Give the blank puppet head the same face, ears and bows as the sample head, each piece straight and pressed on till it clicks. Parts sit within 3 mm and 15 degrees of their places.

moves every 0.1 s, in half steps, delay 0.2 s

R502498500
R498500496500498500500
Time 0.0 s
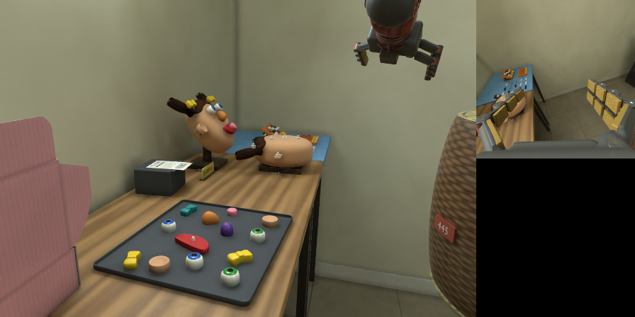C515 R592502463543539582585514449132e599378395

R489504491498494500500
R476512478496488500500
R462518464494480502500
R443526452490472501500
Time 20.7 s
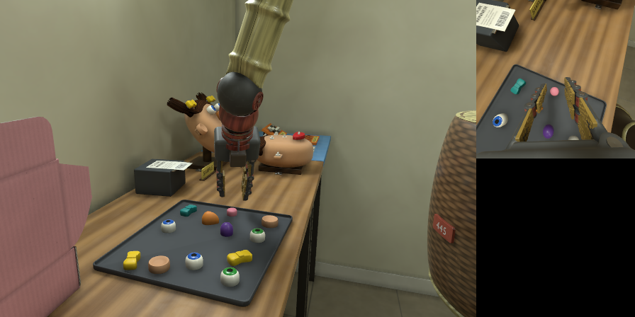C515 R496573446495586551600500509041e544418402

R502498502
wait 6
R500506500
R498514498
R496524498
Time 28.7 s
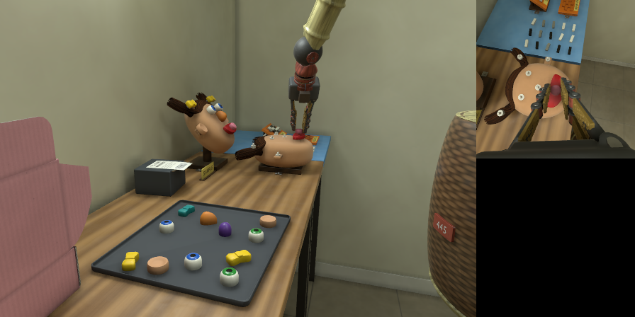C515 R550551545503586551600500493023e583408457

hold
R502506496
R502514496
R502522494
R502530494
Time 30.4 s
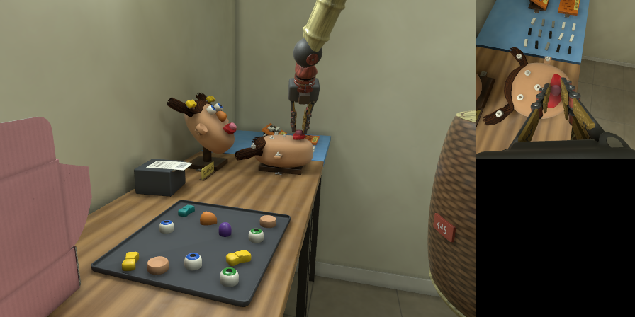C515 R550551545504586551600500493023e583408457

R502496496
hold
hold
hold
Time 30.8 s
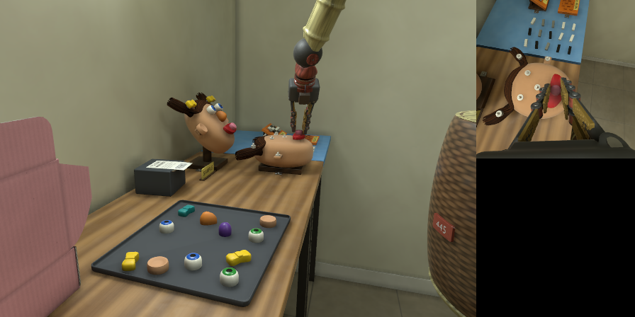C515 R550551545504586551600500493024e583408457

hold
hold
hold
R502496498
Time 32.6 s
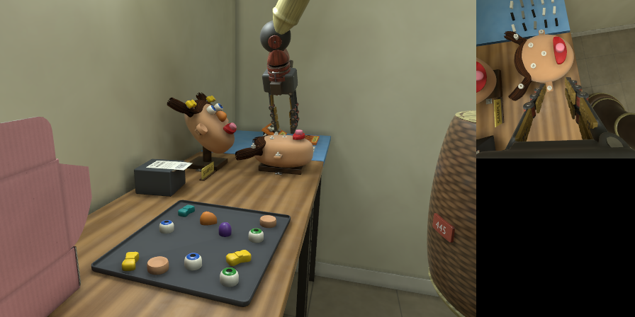C515 R532546517518592536590500456043e572403445

R437520392487544511500
R435524392487542511500
R435526392489542511500
R435526394491542513500
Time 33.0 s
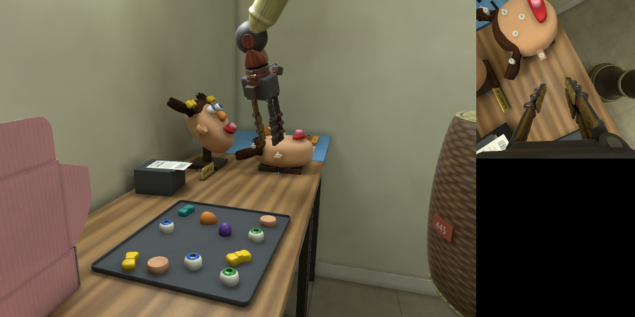C515 R519551495520596521571501430043e562405439

R435526394491542515500
R437530394491542515500
R437530394493542514500
R435532396493540516500
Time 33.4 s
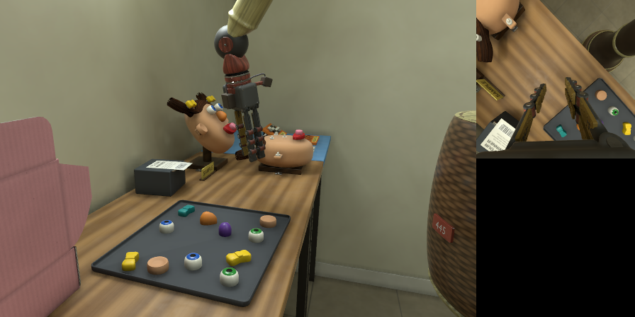C515 R505557472517598509546501411043e554409432

R435534398495540516500
R441536402497540514500
R446538407497536514500
R453536423497530512500
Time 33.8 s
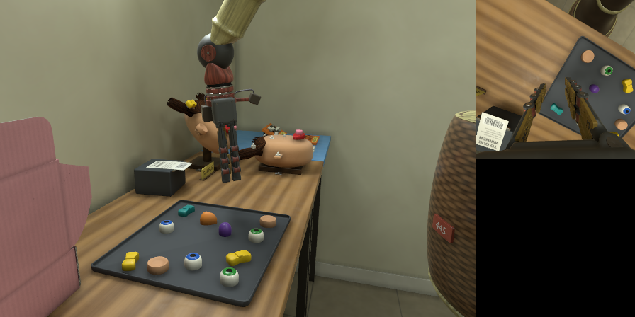C515 R491564451508600502518501402043e547413424

R464532442499524510500
R478528463499516508500
R491522479498508506500
R497510490
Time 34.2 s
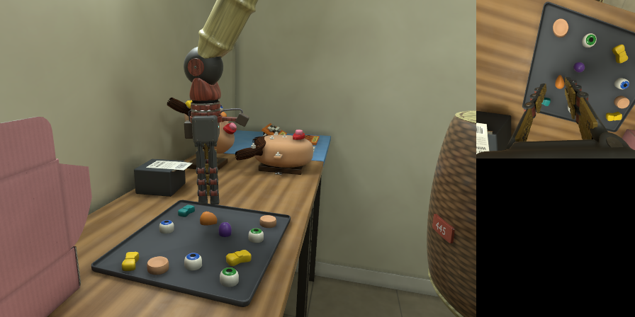C515 R481573436501600500496500400043e541419416

R502502496
hold
hold
R502496500500502500500
hold
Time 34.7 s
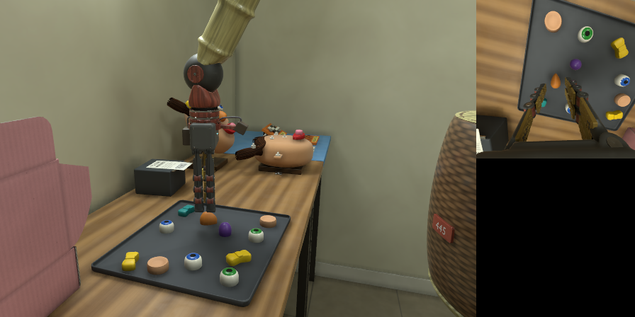C515 R481574434500600500495500400043e540420416

hold
R502498498
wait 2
R500504498500502500500
R500514498500504500500
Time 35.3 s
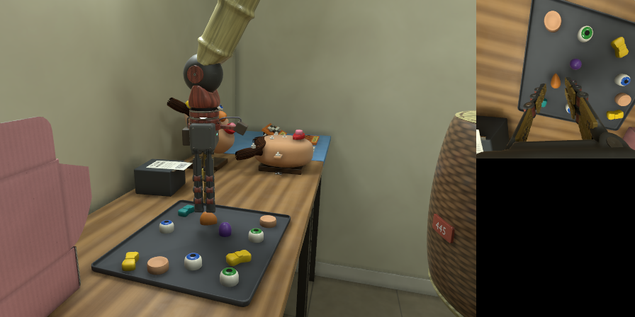C515 R481575434500600500494500400043e540420416

R500524498500506500500
R500530498
R500530498
R502526498500502500500
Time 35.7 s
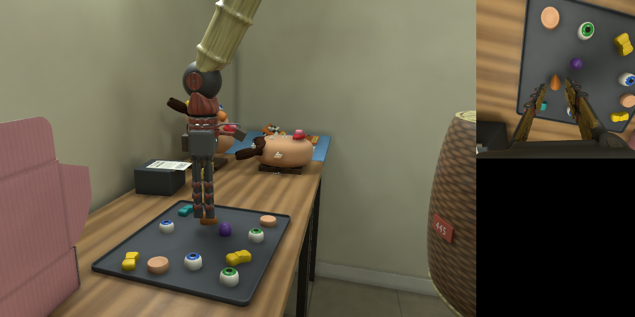C515 R480579434500600500491500400043e538423416

R502516500
R502508500
R502502498
hold
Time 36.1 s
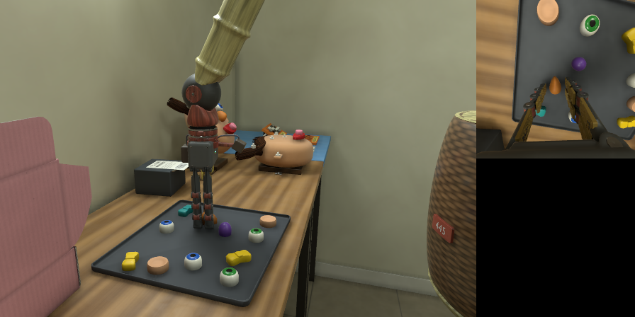C515 R480584434501600500490500400043e536427417

hold
R502498500502500500490
R502496500502500500490
R502496498500500500472
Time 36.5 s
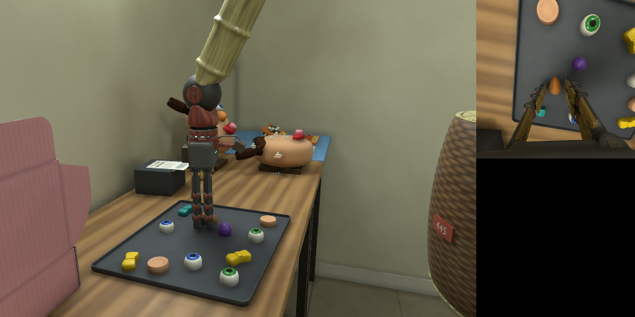C515 R480584434500600500490500400043e536428417

hold
hold
hold
hold
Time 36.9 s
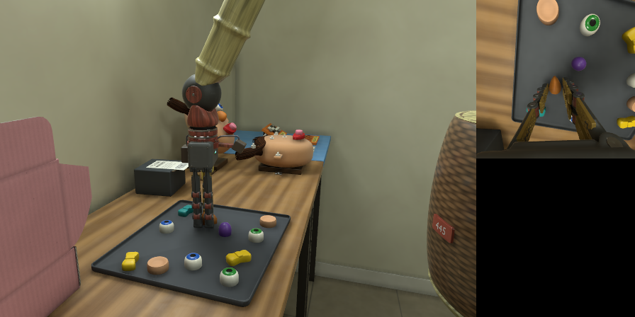C515 R480584434500600500490500400031e536428417

hold
hold
hold
R502482500
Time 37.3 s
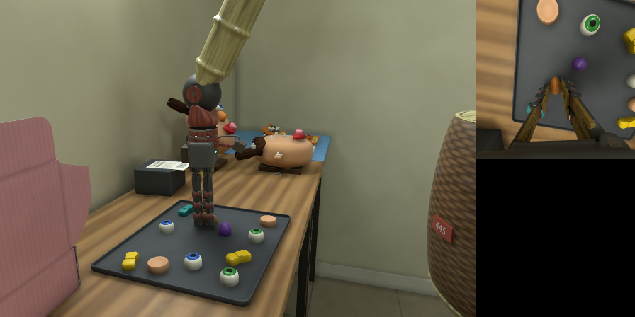C515 R480584434500600500490500400026e536428417

R504468502500502500500
R511454515500512500500
R520450531500526500500
R529452548500542500500
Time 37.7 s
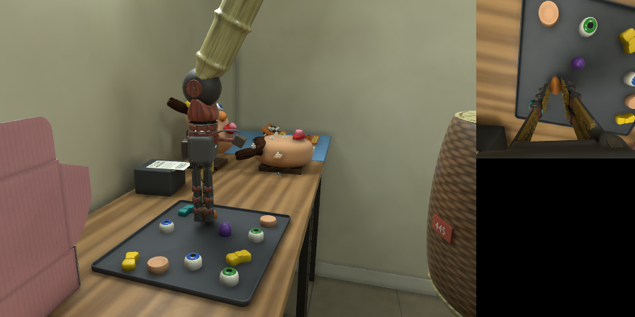C515 R480580435500600500489500401025e537425417

R534458562500554500500
R539464568500558500500
R537466570502558500500
R539470568502558498500
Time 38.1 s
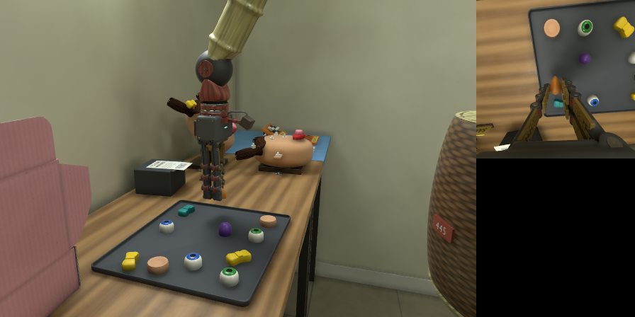C515 R486571446500600499457499410025e544418422

R539470568502560498500
R539472568502560500500
R539472568500558500500
R539474568500558500500
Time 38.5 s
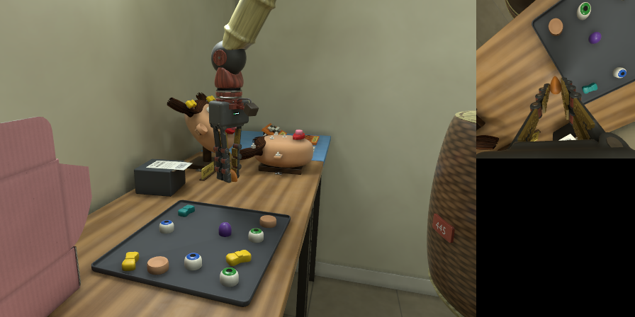C515 R494565462500600500422500437025e550414429

R539476568502560500500
R539476568502560500500
R539476568502558500500
R539476568502558500500
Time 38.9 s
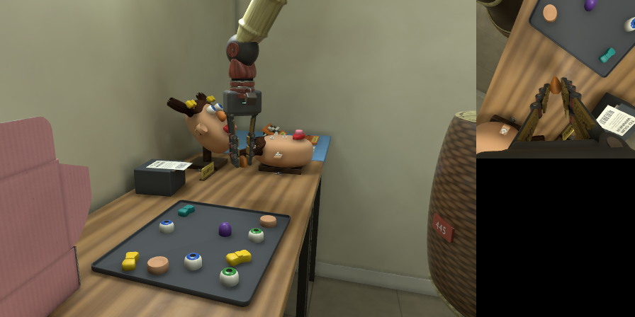C515 R503560479500600500401500483025e559411439

R539478568500560498500
R539480568500560500500
R539480568502558500500
R539480568502558500500
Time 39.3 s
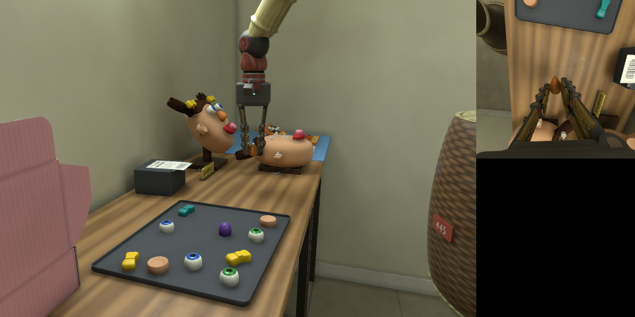C515 R510556494500600499404500527025e565411446

R538480566502558500500
R538480566502560500500
R539480568502560500500
R539482568500558500500
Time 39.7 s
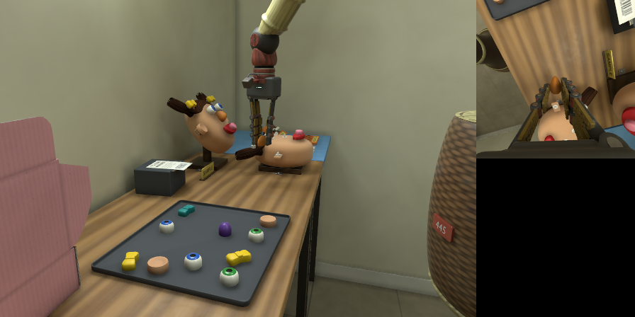C515 R518553509500600500425500566025e570411453

R539484568500558500500
R539484568502558500500
R538486566502558498500
R538488566502558500500
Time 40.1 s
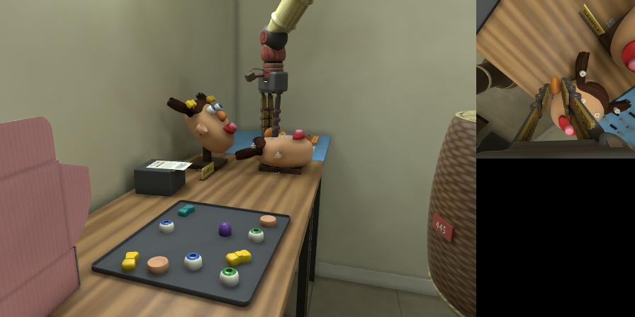C515 R525550523500600499455501589025e574413458

R538488566502558500500
R538492564502556500500
R534494560502552500500
R529498548502544500500
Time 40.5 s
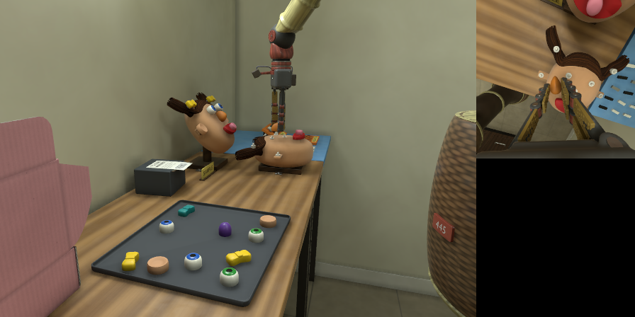C515 R532548538500600499497501600025e579417465

R522504537502536500500
R516508523502524500500
R511508513502514500500
Re493512516
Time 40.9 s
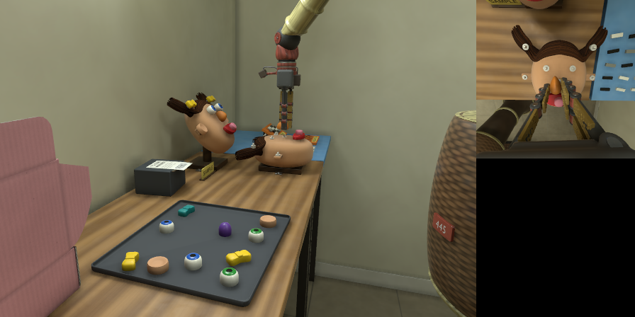C515 R537549548500600499528501596025e582423471

R504498498
hold
R502498498
hold
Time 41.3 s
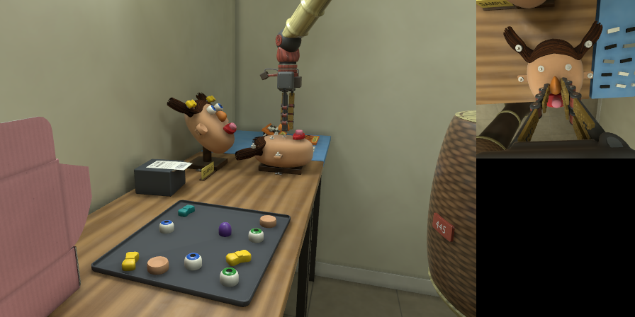C515 R538551550500600500531500595025e582424472

R502496498
hold
hold
hold
R502500498
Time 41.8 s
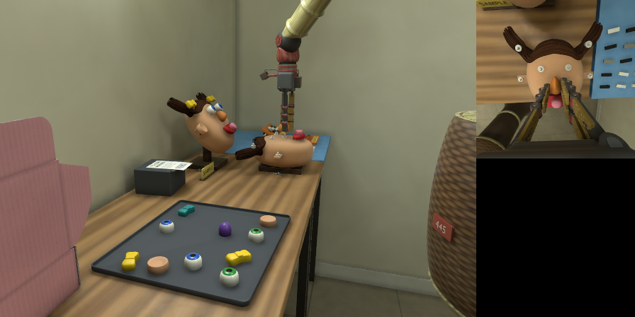C515 R538551550500600500531500595025e582424472

R500504498500502500500
R500506498
R502506496
R502506496
R502506496
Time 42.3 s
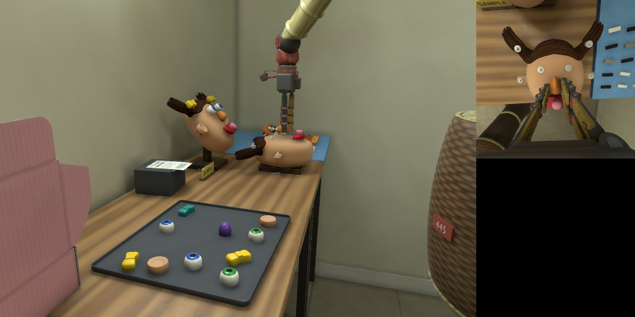C515 R538552550500600500532500595025e582425473

R502506498
R504506498
R504506498
R502504498
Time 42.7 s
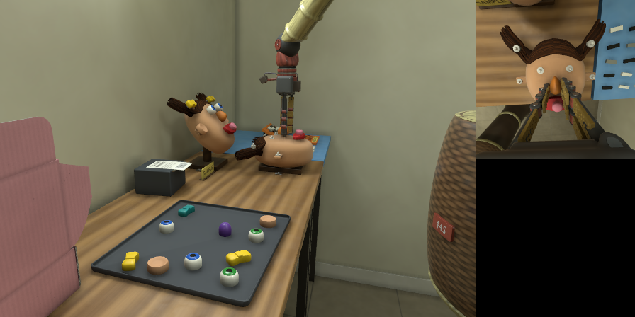C515 R538555550500600500532500595025e582427473

R502502498
hold
hold
R502506496
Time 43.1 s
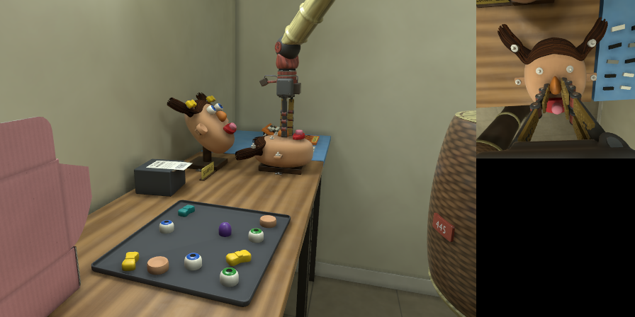C515 R538556550500600500532500595025e582427473

R502514496
R502524496
R502532498
R500536498
R500542498
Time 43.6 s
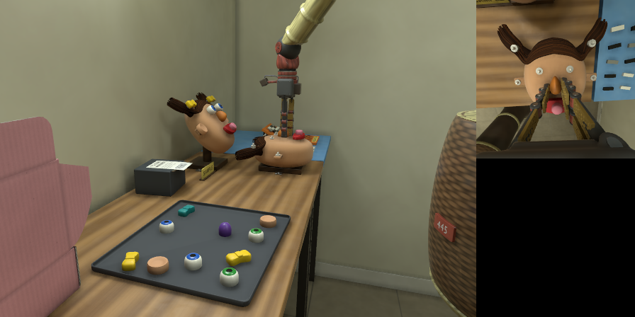C515 R538556550500600501532500595025e581428474

hold
R502540496
R502528496
R502514496
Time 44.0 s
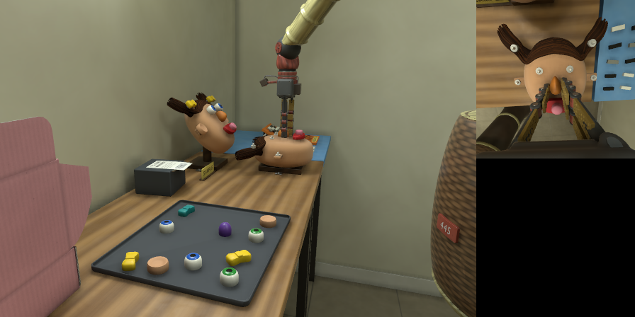C515 R538556550500600500532500595025e581430475

R502502496
R502492496
R502490496
hold
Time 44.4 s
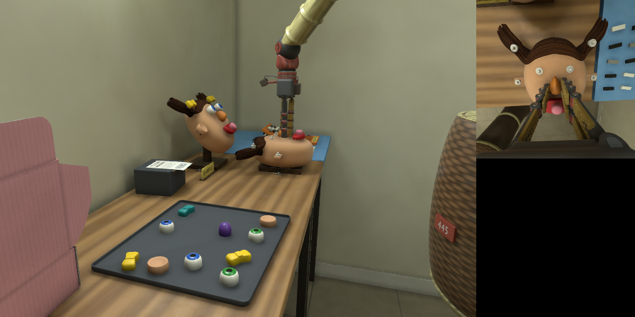C515 R538556550500600500532500595025e581429474

hold
R502492498500500500510
R500494498
hold
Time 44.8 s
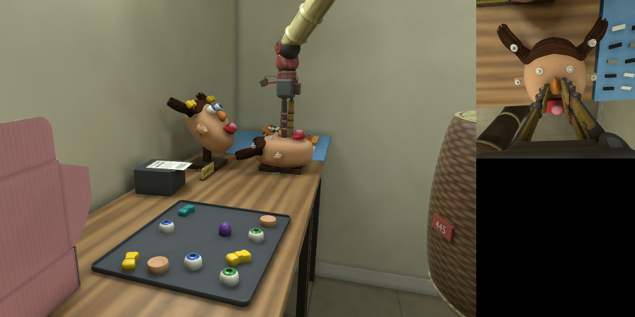C515 R538556550500600500532500595025e581428473

Re497506508
R502496498
R504500496
hold
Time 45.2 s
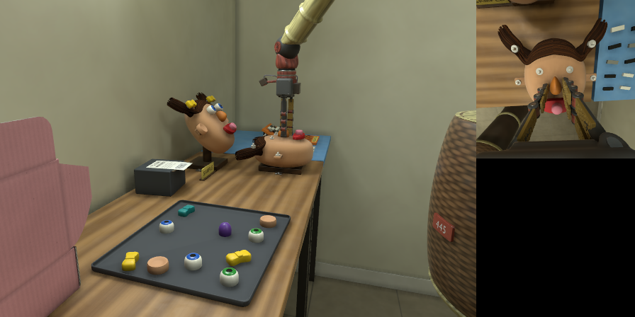C515 R538556550500600500532500595035e581427474

hold
hold
hold
R502478498
R502454498
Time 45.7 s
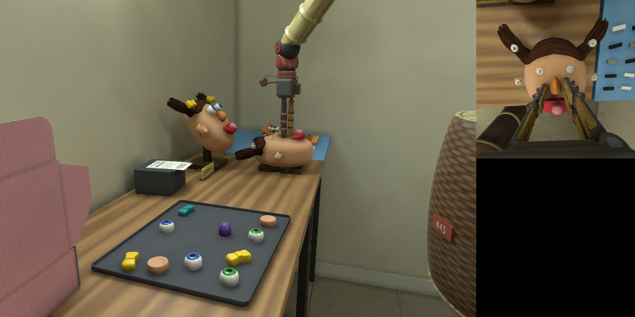C515 R538556550500600500532500595035e581427474

R498424496500500502500
R493406488500498502513
R476392476502494504500
R459390461503490508500
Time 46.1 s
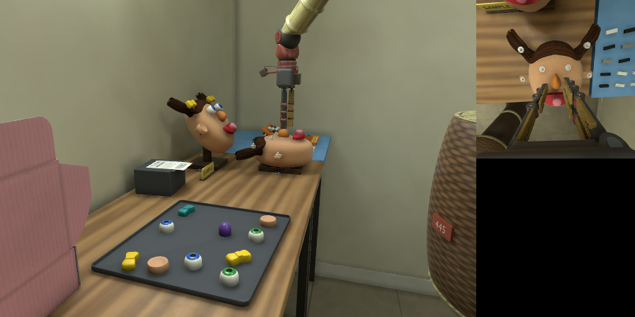C515 R537545549500600500532500595035e582422472

R438400444503486512500
R425420431503484514500
R416446417501480516500
R412466412501478518500
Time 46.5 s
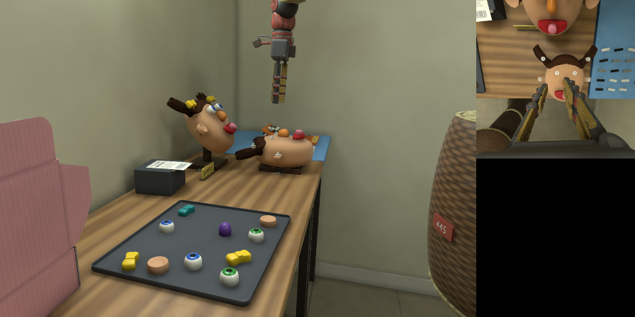C515 R527524540493600502524499597038e583407461

R412484406501478520500
R413494402501478520500
R419506397499476520500
R421514397499476520500
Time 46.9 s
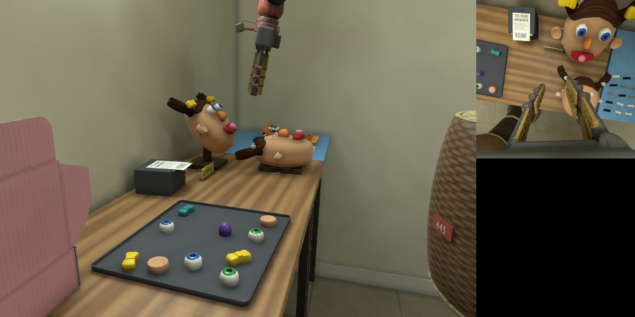C515 R508518521480598502508499600048e580398450

R427524395497478520500
R431528394497478520500
R435534394495478520500
R439538396495478520500
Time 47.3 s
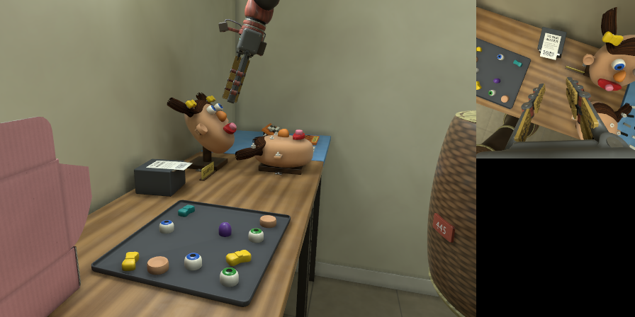C515 R489523496465594497489500599048e575395439

R445540397495480518500
R451542397495480518500
R455548397495480518500
R457552399493480516500
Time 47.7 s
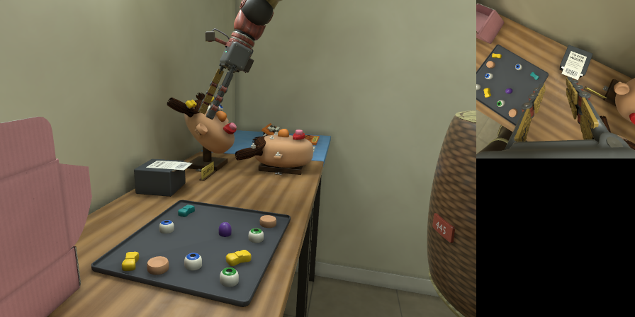C515 R478530477456589489476500597048e570397436

R461554400493482516500
R463558400493482516500
R467564398493482516500
R469568400493482514500
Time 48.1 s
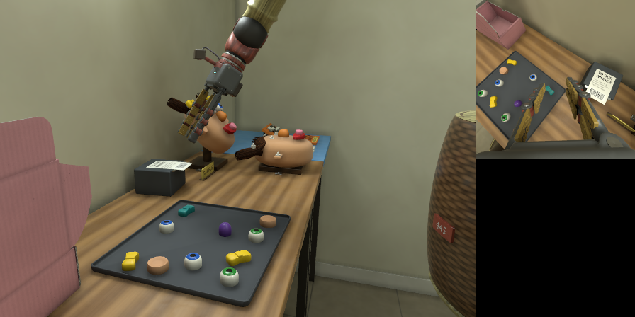C515 R468543453447582478461500592048e562406431

R476574405493484514500
R478578415493486513500
R486576433495490510500
R493566452497492508500
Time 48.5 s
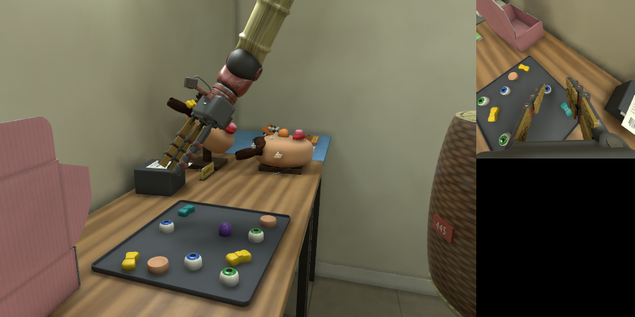C515 R463557435444576468451500587048e555415429

R498550472
R501534488
R502516496
R504504498
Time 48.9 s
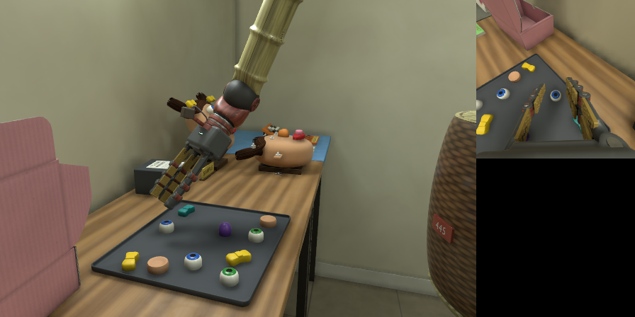C515 R461571426442573464447500585048e549429428

hold
hold
hold
hold
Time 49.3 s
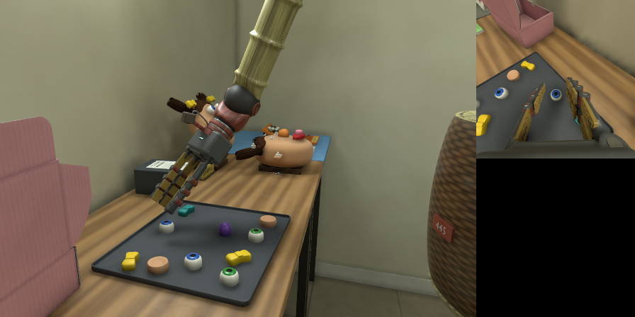C515 R461572426442573464447500585048e549430428

hold
R502504498
R504514498
R504526498
R504530500
R504532498
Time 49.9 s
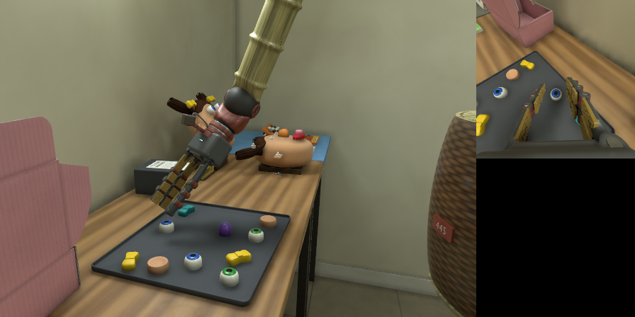C515 R461574426442573464447500585048e548433428

R504526498
R502516498
R502510498
R502502498
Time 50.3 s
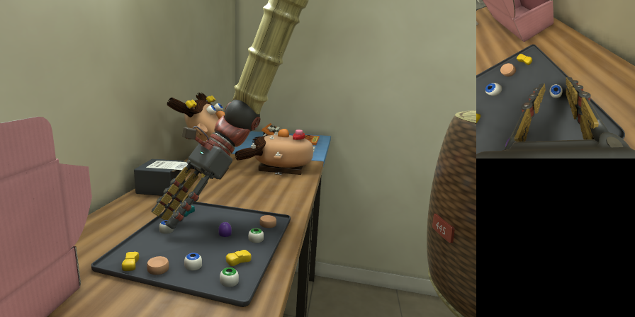C515 R461581426442573464447500585048e546437429

hold
hold
hold
R502498498500500500472
